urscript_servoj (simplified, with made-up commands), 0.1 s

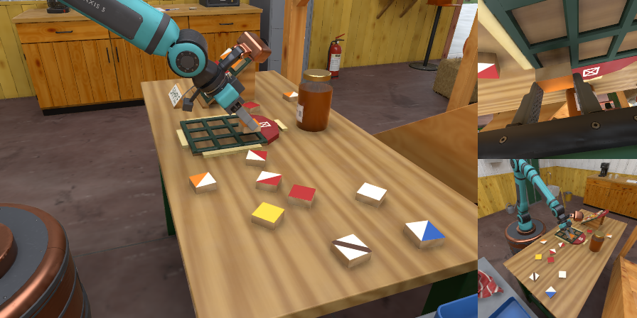R joints -15 8 115 12 18 -17, 784 213 58, 58 23 -78, -37 93 -1, 43. Camera 815 -597 404, -6 87 -49, 100 7 0
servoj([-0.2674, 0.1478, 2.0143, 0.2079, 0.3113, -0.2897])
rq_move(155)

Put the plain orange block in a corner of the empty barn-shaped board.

servoj([-0.2688, 0.1526, 2.0195, 0.2114, 0.3012, -0.2927])
rq_move(178)
